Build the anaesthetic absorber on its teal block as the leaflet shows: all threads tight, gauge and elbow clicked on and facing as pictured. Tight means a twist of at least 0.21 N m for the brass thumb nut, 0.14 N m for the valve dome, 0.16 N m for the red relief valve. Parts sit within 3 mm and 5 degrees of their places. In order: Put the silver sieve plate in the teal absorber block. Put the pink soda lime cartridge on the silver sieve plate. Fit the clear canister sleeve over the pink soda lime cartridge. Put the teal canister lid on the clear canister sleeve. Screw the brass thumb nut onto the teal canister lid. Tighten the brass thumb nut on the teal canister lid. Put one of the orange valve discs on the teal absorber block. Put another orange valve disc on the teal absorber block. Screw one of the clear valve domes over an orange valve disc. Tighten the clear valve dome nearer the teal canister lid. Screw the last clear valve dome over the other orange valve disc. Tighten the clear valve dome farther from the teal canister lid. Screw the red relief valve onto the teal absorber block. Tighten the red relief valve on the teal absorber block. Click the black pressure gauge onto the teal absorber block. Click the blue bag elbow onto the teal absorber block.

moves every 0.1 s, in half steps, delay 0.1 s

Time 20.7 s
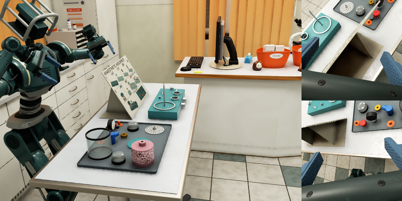C521 R393589558565567535509540409110e326608499 L428594655547563438412539474110e399604750

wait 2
B499498501
B499496502
B498493504
B497491505
B496490506
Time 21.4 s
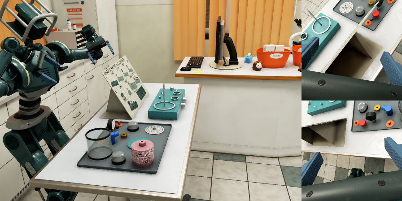C521 R393589556565567536510540409110e326608496 L427594654547563439412539473110e396604748

B496488506
B496486508
B495484509
B494482510
B493480511
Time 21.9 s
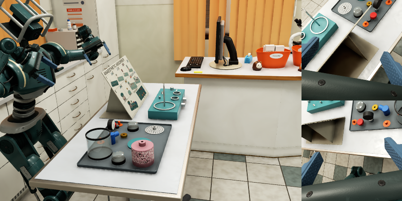C521 R391589551564567538513540409110e326608489 L422594650549563440413539470110e388604743

B493478512
B493477513
B492475514
B492473514
B491472515
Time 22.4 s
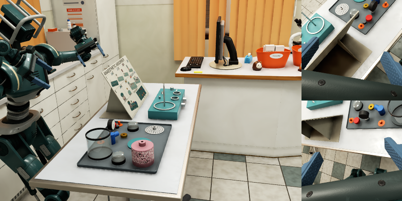C521 R388589541561567542518540410110e326608476 L413594641552563443415539465110e376604733

B491471516
B490469517
B490468518
B489466519
B489465519
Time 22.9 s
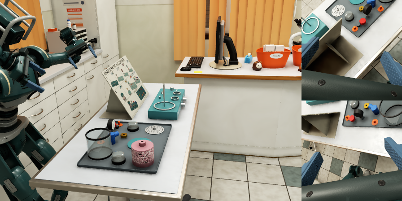C521 R385589529558567546524540411110e328608461 L404594630556563447417539460110e361604720

B489464520
B489464520
B488463521
B488462521
B488461521
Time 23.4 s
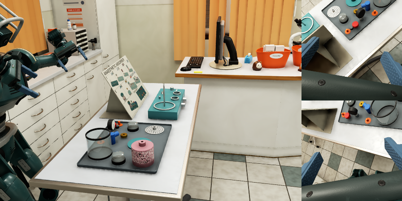C521 R383589514555567550531540414110e332608442 L393594617560563451421539453110e344604704

B488461521
B488460522
B488460522
B487460522
B487460523
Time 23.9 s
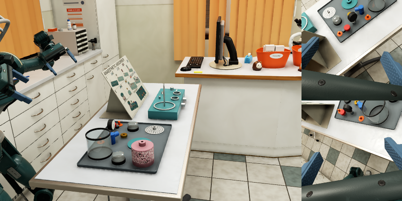C521 R383589500551567554537540416110e337608423 L385594604564563456425539447110e327604684

B487459523
B488459522
B488460522
B488460522
B487461522
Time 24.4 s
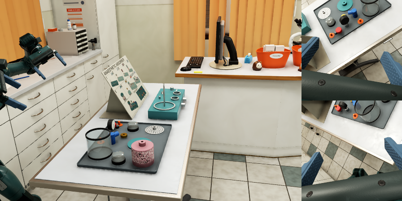C521 R383589485546567558545540420110e344608404 L377594588567563462429539441110e312604663

B487461521
B488461521
B489462521
B489463520
B489464520
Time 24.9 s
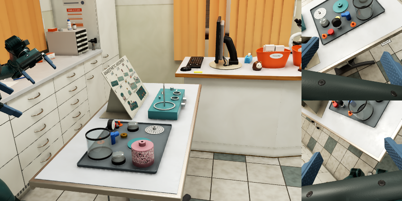C521 R385589469540567562551540424110e353608386 L369594571570563468435539435110e299604642

B489466519
B489467519
B489467518
B490468517
B491470516
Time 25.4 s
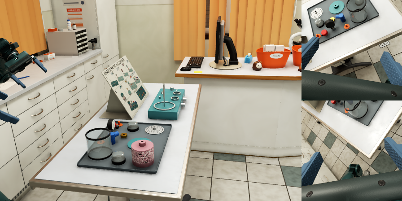C521 R387589457536567565556540427110e361608371 L365594558572563472439539431110e290604623

B491472516
B491473515
B492475514
B493476513
B493478512
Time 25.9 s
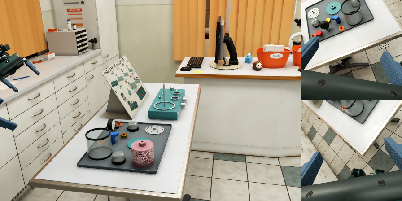C521 R389589447533567567560540431110e368608360 L362594547574563476443539428110e283604607

B493480511
B494481511
B495483510
B495485508
B496488507
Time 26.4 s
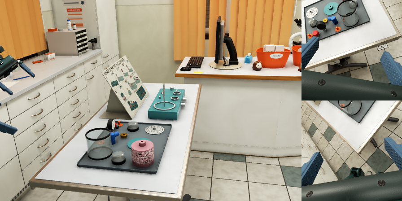C521 R391589441530567568563540433110e374608352 L360594539575563479446539426110e279604596

B497489506
B497491505
B497493503
B498496502
B499498502
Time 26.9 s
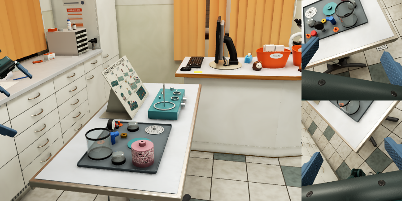C521 R392589437529567568564540434110e376608349 L359594535575563480447539425110e277604591

hold
B500499501
B501498501
B501496502
B500495503
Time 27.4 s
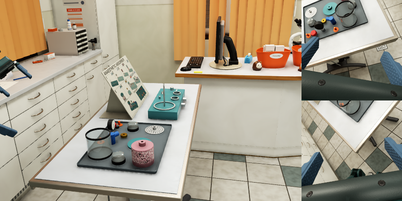C521 R393589437528567568564540434110e377608349 L359594535575563481448539424110e277604590

B500494504
B500493505
B501492506
B501491506
B501490507
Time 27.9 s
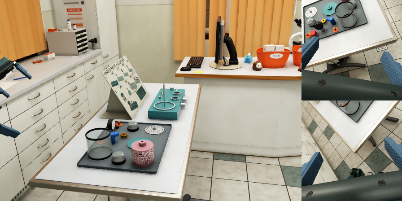C521 R396589436527567569566540436110e382608347 L360594533575563482449539423110e277604586

B501489508
B501488509
B501486510
B501485511
B501484511
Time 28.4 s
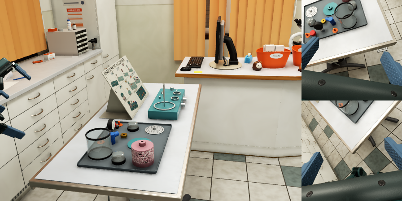C521 R400589433524567570568540438110e389608344 L361594529576563485452539421110e276604580

B501483512
B502482513
B502481514
B502480515
B502479515
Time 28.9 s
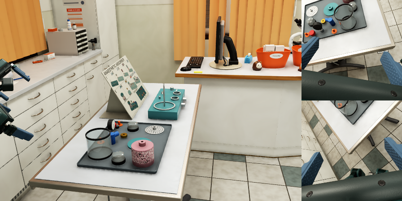C521 R406589430521567571571540442110e400608340 L363594524577563489456539419110e275604570

B502478516
B502477516
B502476517
B502475518
B502474519
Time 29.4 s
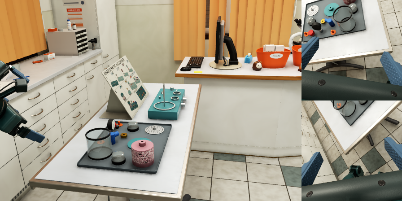C521 R416589426516567572575540447110e415608336 L365594516577563494462539416110e275604557

B502473519
B503472520
B503471521
B503471521
B503470522
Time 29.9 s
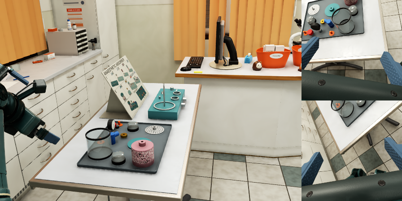C521 R427589422510567573579540453110e432608333 L369594508577563501468539414110e276604542

B503469522
B503468523
B503467523
B503467524
B503466525
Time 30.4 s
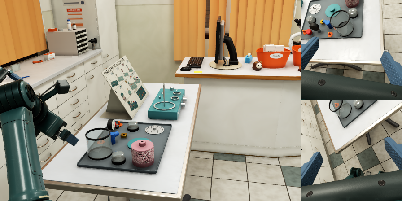C521 R439589419504567574583540460110e452608331 L374594500577563508476539411110e278604525

B503466525
B503465525
B504464525
B504463526
B504463527
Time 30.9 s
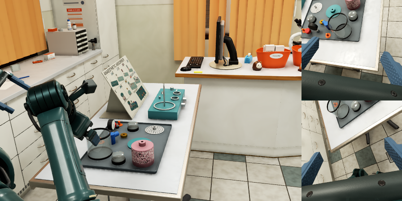C521 R453589417496567574586540469110e475608330 L381594491576563515485539409110e282604507

B503463527
B503462527
B504462528
B504461528
B504461528
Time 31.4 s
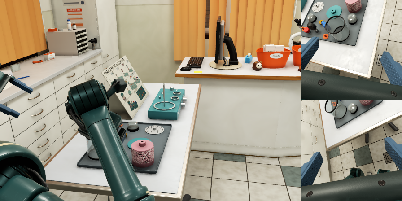C521 R467589417489567573589540477110e499608333 L388594483574563522494539408110e289604488

B504461528
B504461529
B504460529
B504459529
B504459529
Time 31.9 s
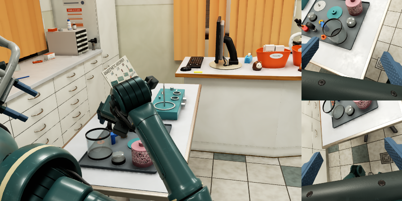C521 R484589417480567572591540488110e524608338 L398594474571563531505539408110e298604469

B504459529
B504460529
B504460529
B504459530
B504459530
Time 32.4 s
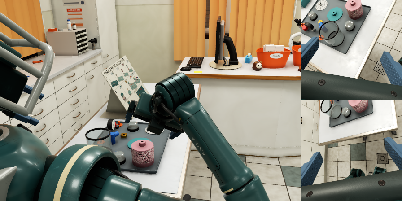C521 R500589420472567569592540498110e549608345 L408594466567563539516539409110e309604450

B504459530
B504459529
B504459529
B504459529
B504459529
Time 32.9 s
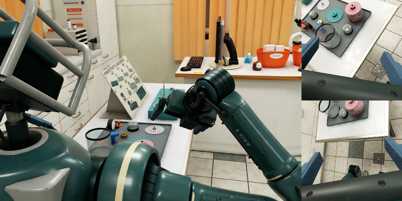C521 R514589424466567566592540508110e573608356 L418594461563563546525539411110e323604433

B504459529
B504460529
B504460529
B504460529
B504460529
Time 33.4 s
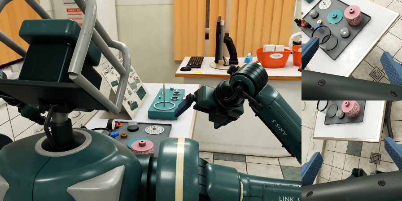C521 R531589431458567561590540519110e595608369 L430594455557563553535539415110e338604417

B504461528
B504462528
B504462528
B504462527
B504462527
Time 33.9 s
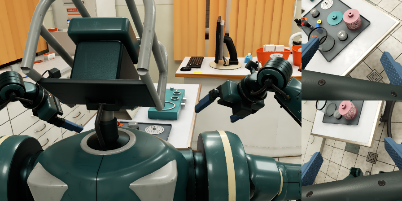C521 R544589439451567556587540528110e615608384 L442594452551563559544539419110e354604404

B504463527
B503463526
B503464526
B503465526
B504465525
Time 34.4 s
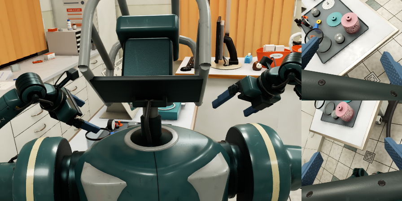C521 R556589447446567551584540537110e632608400 L452594450544563563552539424110e370604394

B504466524
B503466524
B503467524
B503468523
B503469522
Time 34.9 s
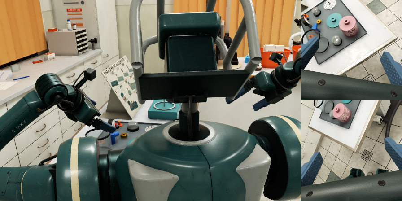C521 R565589455442567546581540544110e646608416 L462594449539563567558539429110e386604386

B503470522
B503470522
B502471521
B502472520
B502473519
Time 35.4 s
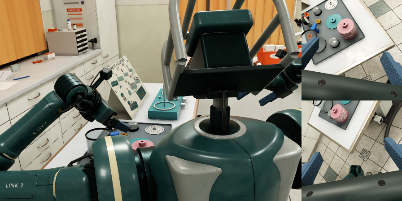C521 R574589464438567541577540551110e657608430 L472594449533563570564539434110e400604379

B503474519
B503474518
B502475518
B502477517
B502478516
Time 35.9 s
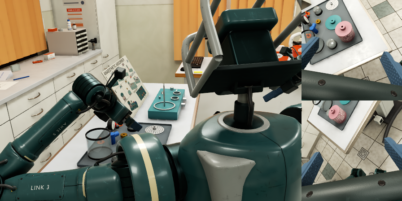C521 R580589471436567537573540555110e665608444 L478594450528563572568539438110e413604375

B502478515
B502479515
B502481514
B501482513
B501483513
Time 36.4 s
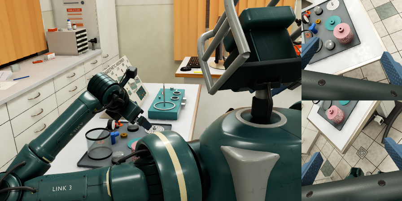C521 R585589478434567533570540560110e672608455 L485594451524563574572539443110e423604373

B501484512
B501485511
B501485510
B501487509
B501488508
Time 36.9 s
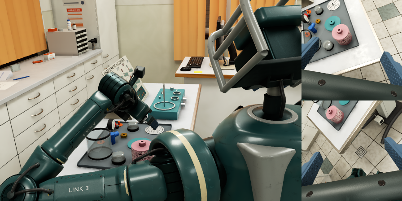C521 R588589482432567530567540562110e676608464 L490594451521563574574539445110e431604371

B501489508
B501490507
B501492506
B501493505
B500494504
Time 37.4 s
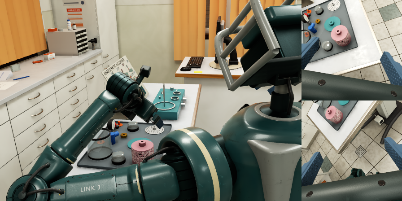C521 R590589485432567529566540564110e678608469 L492594452519563575575539447110e436604370

B500495503
B500497503
B500498502
hold
hold
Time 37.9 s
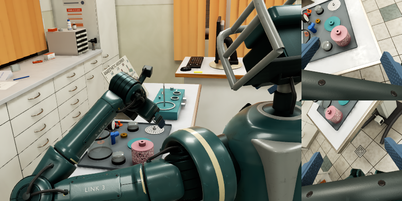C521 R590589486431567528565540564110e679608471 L493594452519563575576539448110e438604370

hold
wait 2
B501498501
B502496502
B503494503
B504493504
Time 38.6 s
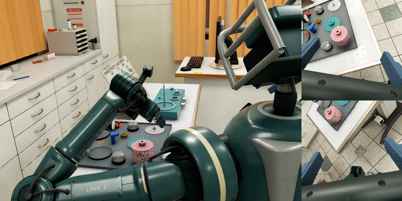C521 R591589487431567528565540565110e679608473 L493594453519563575576539448110e439604370

B506491505
B507489506
B508487507
B508485508
B509484509
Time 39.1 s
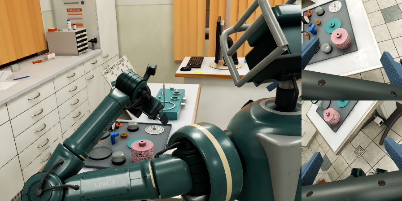C521 R592589494431567526563540566110e681608482 L496594457517563576577539450110e443604374

B511482509
B512481510
B513479511
B513477512
B514476513
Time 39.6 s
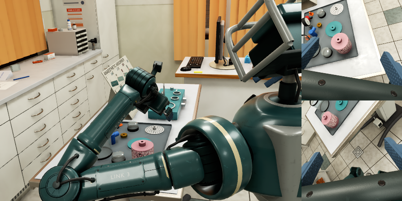C521 R595589507430567523560540569110e684608497 L500594466513563576579539454110e451604379

B515475514
B516473515
B517471516
B518470516
B519469516
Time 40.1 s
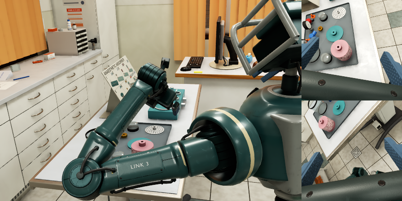C521 R597589524428567519556540573110e687608518 L505594477509563577582539458110e461604387

B520468517
B520467518
B520466519
B521465519
B522464519
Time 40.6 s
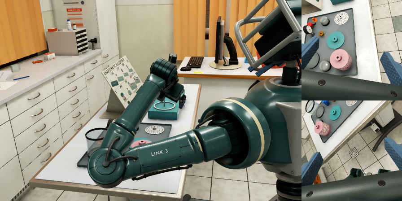C521 R599589542427567514551540576110e689608545 L510594490504563577584539464110e472604398

B522464520
B522463520
B523462521
B524461521
B524461521
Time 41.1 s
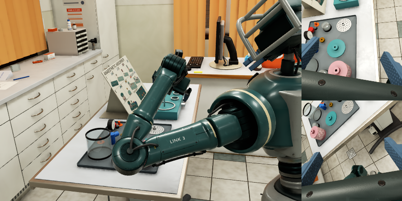C521 R599589565426567509545540580110e688608574 L514594506498563577587539470110e484604411

B524461521
B524461521
B524460522
B524460522
B524460522
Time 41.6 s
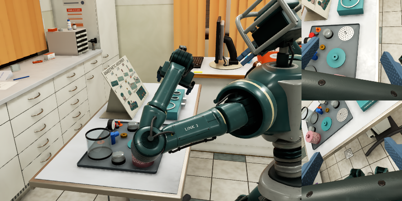C521 R597589589426567502539540583110e685608606 L518594523491563577589539478110e495604426

B524460521
B524460521
B524461521
B524461521
B524461521
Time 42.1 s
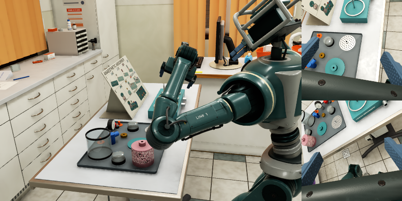C521 R593589614426567496531540586110e680608636 L520594542484563576591539486110e505604442

B523462521
B523462521
B522463520
B522464520
B522464519
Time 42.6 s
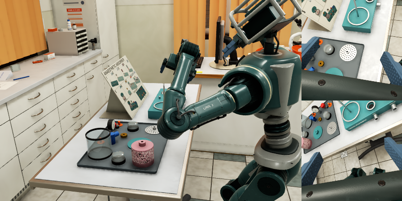C521 R588589636426567490524540589110e673608665 L520594558479563574592539493110e514604457

B521465519
B520466518
B519468518
B519469517
B519469516
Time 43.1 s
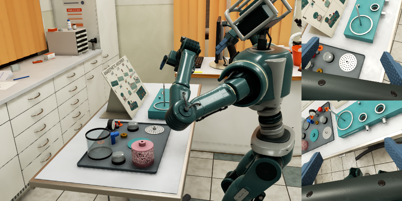C521 R582589655427567485518540590110e664608690 L520594572474563573592539499110e520604472

B518470516
B517472515
B516474514
B515475514
B514476513
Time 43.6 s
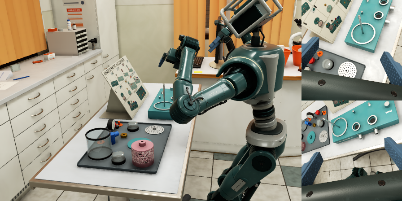C521 R576589669428567481513540591110e656608710 L519594583470563571592539504110e524604484

B513478512
B512479511
B511481510
B510483509
B509485509
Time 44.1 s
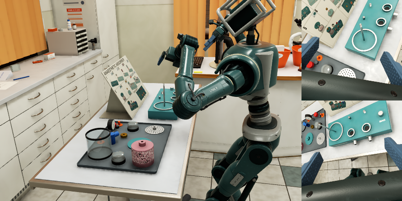C521 R571589680429567478509540591110e650608724 L517594592467563570592539508110e527604493

B508486508
B507487506
B506489505
B505492505
B504494504
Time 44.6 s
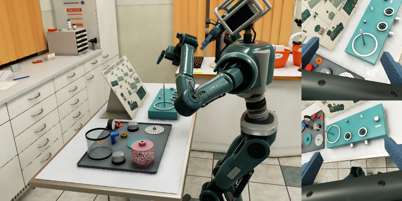C521 R568589686430567476507540592110e645608732 L517594597465563569591539510110e529604498

B503495503
hold
B501499500
hold
hold
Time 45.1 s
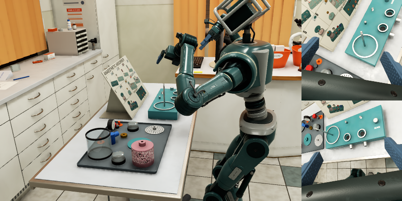C521 R568589687430567476507540592110e644608734 L516594597465563569591539510110e529604499

hold
hold
hold
R509500518500508500500 L487516487498498493460
R519500536500518500500 L473536473495498483460
R526500547500524500500 L459554459493498474460
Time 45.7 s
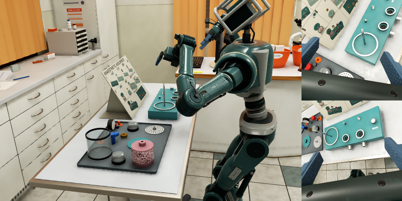C521 R570589691428567481513540591110e643612733 L513598595468567568593534511101e533605496

R529500550500526500500 L449564451492496468460
R530502545500526500500e502522491 L446568446492494468460
R528502538501522498500e515512494 L448572447492494468461
R518500522501512498500e513504497 L458582456491496470500
L470592468492498475500
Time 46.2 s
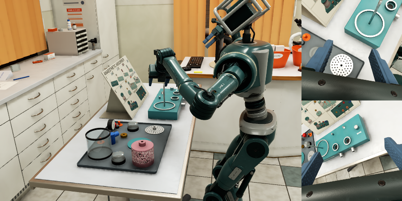C521 R577589701426567495530540587110e643618732 L499620581490579561599503513052e542604489

L481598479494498488500
L489602488
L495600493
L498594496
L498576499
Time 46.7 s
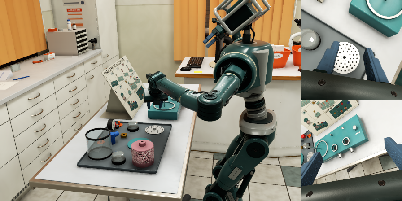C521 R577589701426567495530540587110e644617732 L496645578492580560599500514044e547605486

L500550500
L500524500
hold
L500500500
hold
L500504500
